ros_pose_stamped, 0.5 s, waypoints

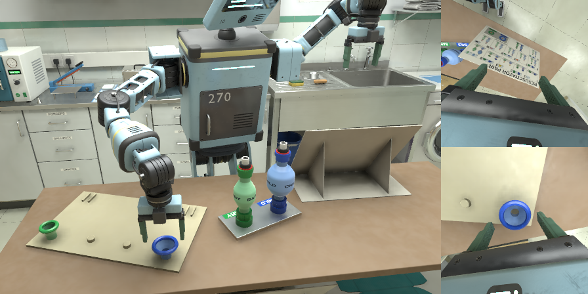R 567 -366 82, 0 0 -100, 23 97 0, 91. L 340 391 461, 0 0 -100, 0 100 0, 110. Base. Camera 1298 -424 700, -86 27 -43, 30 95 -1
right_pose: {position: {x: 0.5671, y: -0.3664, z: 0.0819}, orientation: {x: -0.114, y: -0.993, z: 0.001, w: 0.002}}
right_gripper: {position: 0.0913}
left_pose: {position: {x: 0.3398, y: 0.3914, z: 0.4609}, orientation: {x: 0.000, y: -1.000, z: -0.001, w: 0.001}}
left_gripper: {position: 0.1100}
base: {forward: 0.0000, left: 0.0000, turn_left: 0.000}

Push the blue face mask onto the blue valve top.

right_pose: {position: {x: 0.5668, y: -0.3644, z: 0.0511}, orientation: {x: -0.114, y: -0.993, z: 0.001, w: 0.002}}
left_pose: {position: {x: 0.3400, y: 0.3914, z: 0.4603}, orientation: {x: 0.000, y: -1.000, z: -0.001, w: 0.001}}
base: {forward: -0.0001, left: -0.0002, turn_left: 0.000}
